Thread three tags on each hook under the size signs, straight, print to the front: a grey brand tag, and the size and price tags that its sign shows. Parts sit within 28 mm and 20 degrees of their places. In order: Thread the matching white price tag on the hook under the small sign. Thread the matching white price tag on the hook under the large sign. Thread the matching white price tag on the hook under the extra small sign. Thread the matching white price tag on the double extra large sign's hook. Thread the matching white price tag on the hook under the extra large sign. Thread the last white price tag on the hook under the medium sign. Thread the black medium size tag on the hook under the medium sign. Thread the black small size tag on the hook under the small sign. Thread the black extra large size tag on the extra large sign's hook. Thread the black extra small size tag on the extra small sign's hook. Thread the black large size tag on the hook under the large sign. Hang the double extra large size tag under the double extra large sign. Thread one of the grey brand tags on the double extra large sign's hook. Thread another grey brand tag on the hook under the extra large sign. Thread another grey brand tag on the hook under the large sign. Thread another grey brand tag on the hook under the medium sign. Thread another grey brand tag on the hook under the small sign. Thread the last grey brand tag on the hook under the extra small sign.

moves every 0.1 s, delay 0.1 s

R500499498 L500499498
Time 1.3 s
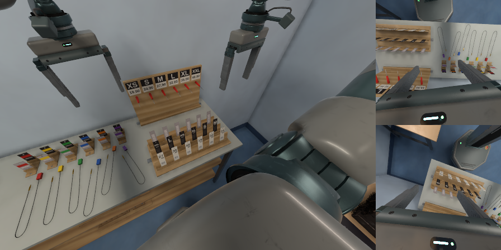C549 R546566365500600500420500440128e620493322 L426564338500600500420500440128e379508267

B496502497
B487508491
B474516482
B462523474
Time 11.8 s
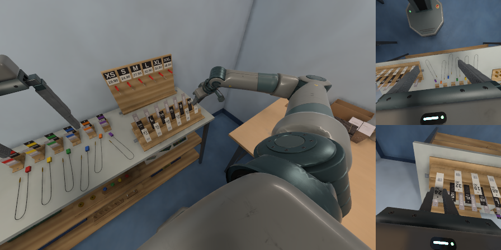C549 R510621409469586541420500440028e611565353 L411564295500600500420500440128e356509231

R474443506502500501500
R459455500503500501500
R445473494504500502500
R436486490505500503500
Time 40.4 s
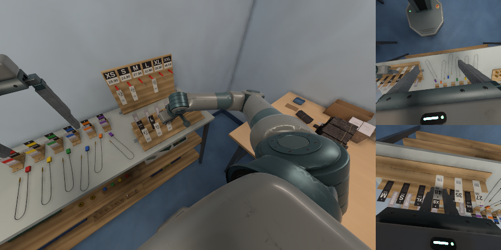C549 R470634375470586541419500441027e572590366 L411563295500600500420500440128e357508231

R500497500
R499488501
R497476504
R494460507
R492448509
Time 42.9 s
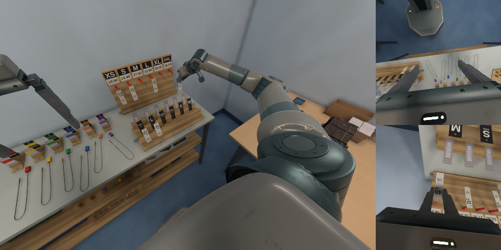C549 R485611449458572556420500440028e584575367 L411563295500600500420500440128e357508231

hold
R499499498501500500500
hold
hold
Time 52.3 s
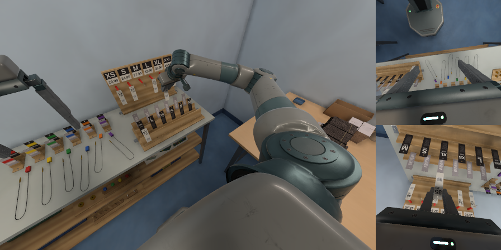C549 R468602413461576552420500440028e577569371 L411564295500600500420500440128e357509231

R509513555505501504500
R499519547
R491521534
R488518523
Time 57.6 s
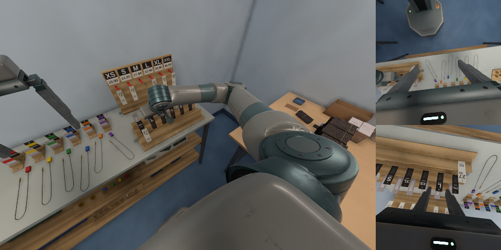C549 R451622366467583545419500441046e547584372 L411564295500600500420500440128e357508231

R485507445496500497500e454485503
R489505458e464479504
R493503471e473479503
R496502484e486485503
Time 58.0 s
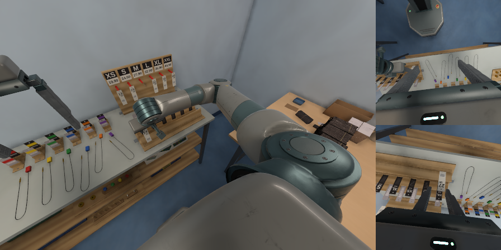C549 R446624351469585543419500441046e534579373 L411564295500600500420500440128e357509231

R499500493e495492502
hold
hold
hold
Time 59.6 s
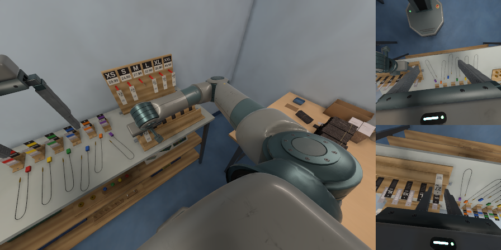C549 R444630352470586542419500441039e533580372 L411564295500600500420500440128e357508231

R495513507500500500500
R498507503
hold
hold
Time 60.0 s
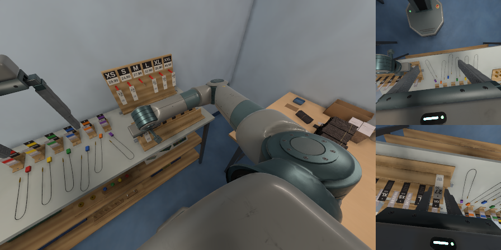C549 R442634354470586542419500441039e534581372 L411564295500600500420500440128e357508231

R501499499500500500486
hold
hold
hold
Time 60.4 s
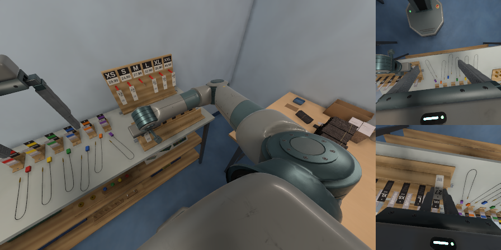C549 R442634354470586542419500441028e534581372 L411564295500600500420500440128e357508231

R500497500500500500497
R499489501
R497477503500500500497
R495463506500500500497
R493451509
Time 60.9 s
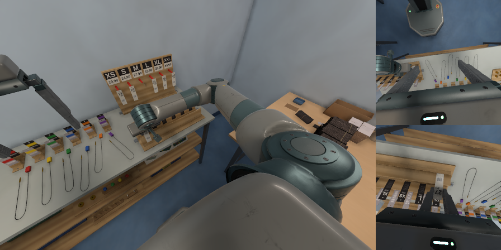C549 R442632355470586542419500441028e533579372 L411564295500600500420500440128e357508231

R492443511
R492439513
R494442522501500501497
R498450533503500502497
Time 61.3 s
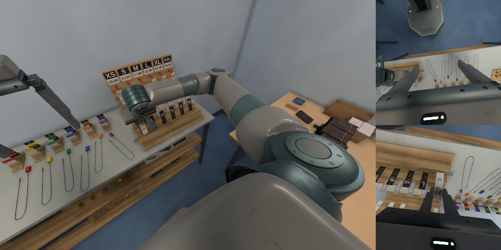C549 R439612359470586542419500441028e531565375 L411564295500600500420500440128e357508231

R503467546505500504497
R508484556507500505497
R511495563508500506497
R512499565508500506497
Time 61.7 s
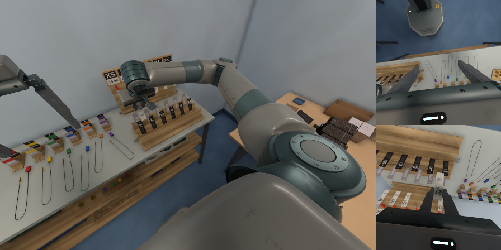C549 R439602375466582546419500441028e541561377 L411564295500600500420500440128e357508231

R512500566508500506497
R511502564508500506497
R507507562508500506497
R502512558507500505497
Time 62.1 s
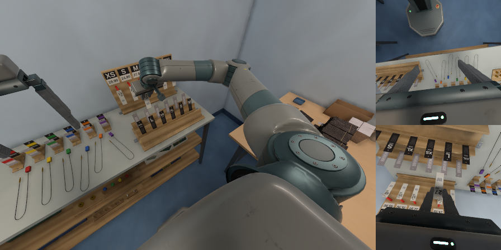C549 R443602397461576553419500441028e553563376 L411564295500600500420500440128e357508231

R495517550505500503497
R489521539
R488519526502500501500
R490515516
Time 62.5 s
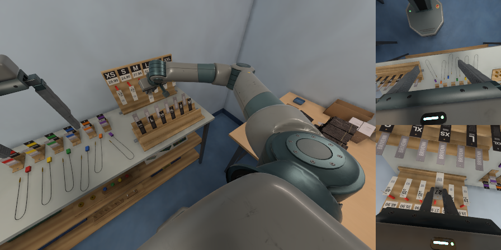C549 R441608414459572556419500441028e553567375 L411564295500600500420500440128e357508231

R494508507
hold
hold
hold
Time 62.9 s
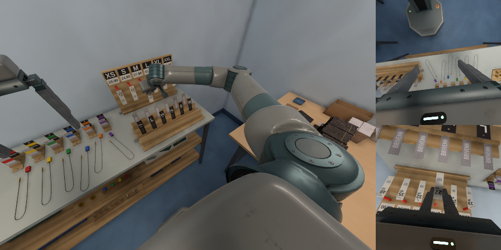C549 R439611417458571557419500441028e552568375 L411563295500600500420500440128e357508231

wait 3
R500499498
hold
hold
R496498504
R492497510
R488496515
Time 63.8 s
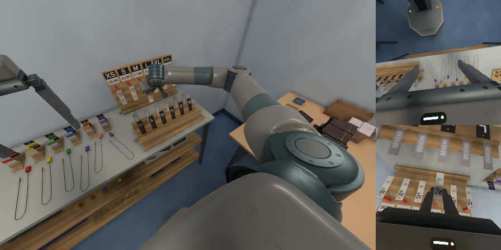C549 R438611417458571557420500441028e551568375 L411563295500600500420500440128e357508231

R487497516
R489498515
R492499512
R494499508
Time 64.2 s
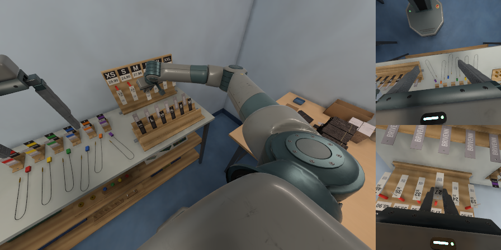C549 R435611422458571557419500441028e548567376 L411564295500600500420500440128e357508231

R496499505
R498499503
hold
hold
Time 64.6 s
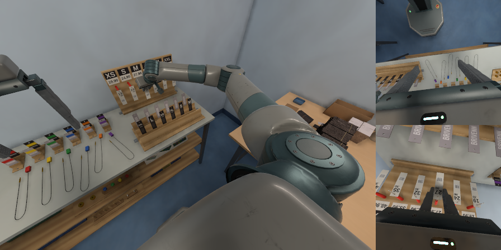C549 R433611425458571557419500441028e545567376 L411564295500600500420500440128e357508231

hold
R496498505
R492498511
R489498514
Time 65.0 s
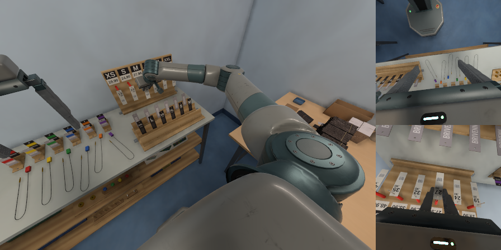C549 R431611427458571557419500441028e544567376 L411563295500600500420500440128e357508231

R489498514
R491499511
R494499508
R496499504
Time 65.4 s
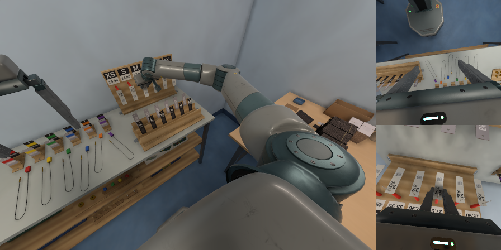C549 R429611431458571557419500441028e541567376 L411564295500600500420500440128e357508231

R498498501500500500512
hold
hold
hold
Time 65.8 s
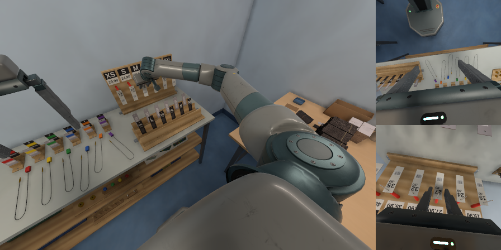C549 R428611431458571557419500441040e539567375 L411564295500600500420500440128e357508231

R502499498
R508499490
R515499480500500500505
R524499466
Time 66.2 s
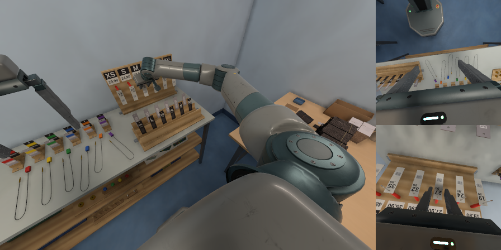C549 R429611430458571557419500441045e540567375 L411564295500600500420500440128e357508231

R533499457
R544502458499500499500
R554505466498500498500
R562509479496500497500
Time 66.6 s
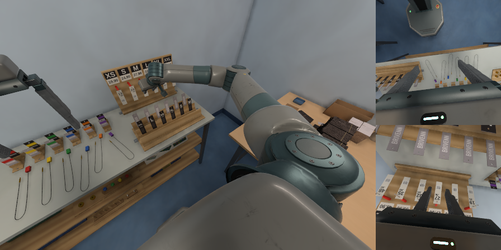C549 R443612416459571557419500441045e555567375 L411563295500600500420500440128e357508231

R567511490494500496500
R570513497493500496500
R570514499493500495500
R570513499494500495500
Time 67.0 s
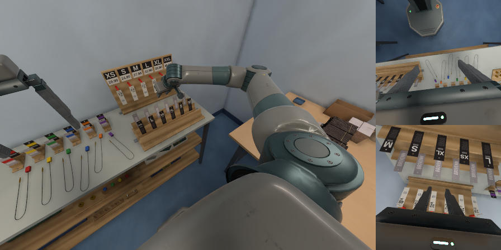C549 R465616414462577552419500441045e575566372 L411564295500600500420500440128e357508231

R569513500494500495500
R570513500494500495500
R568513500494500496500
R563511499494500496500
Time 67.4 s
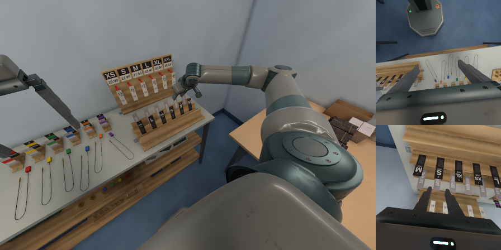C549 R488621415466582546420500441045e594563365 L411564295500600500420500440128e357508231

R555509499495500496500
R541507499496500497500
R529505499
R516502499
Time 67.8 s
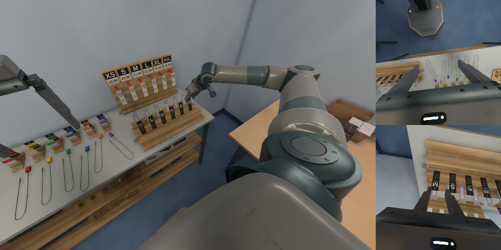C549 R504624415469585542420500441045e605560359 L411563295500600500420500440128e356509231

hold
hold
hold
R497507503500500499497
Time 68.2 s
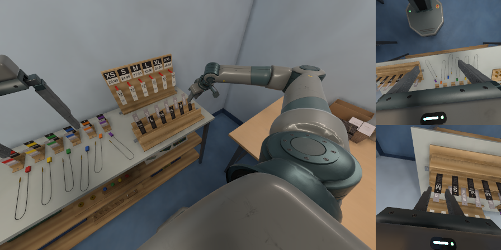C549 R506624415469585542420500441045e606560358 L411564295500600500420500440128e356509231

R494515507
R492523510
R492524511500500500497
R493519508
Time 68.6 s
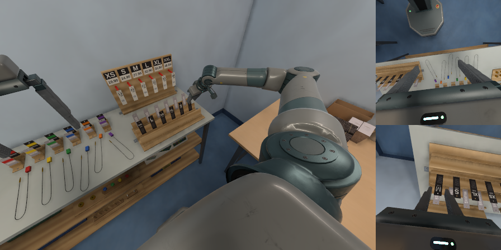C549 R503631418470586541420500441039e603563360 L411564295500600500420500440128e357509231

R495512506
R497506502
hold
hold
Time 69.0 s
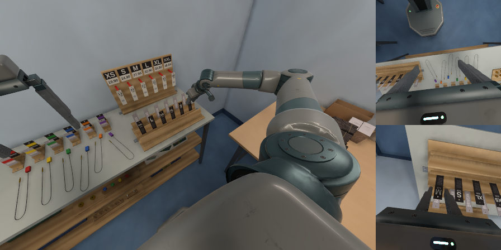C549 R502634420469586541420500441039e601564360 L411563295500600500420500440128e357508231

R500499499500500500486
hold
hold
hold
